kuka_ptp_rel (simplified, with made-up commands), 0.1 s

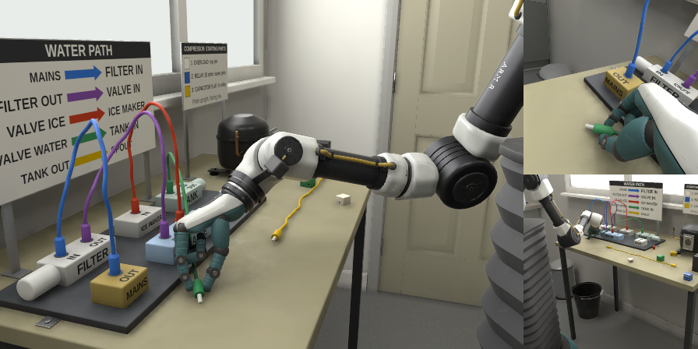R joints 7 19 97 43 -57 0, 514 -252 17, 13 39 -91, 98 7 16, 3, tips 15 34 124, 16 59 125, 6 45 63, -10 42 56, -22 41 51. Torso joints 419. Base. Camera 547 388 353, -19 -95 -26, -98 20 0

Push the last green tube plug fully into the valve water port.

GRIP(0.0)
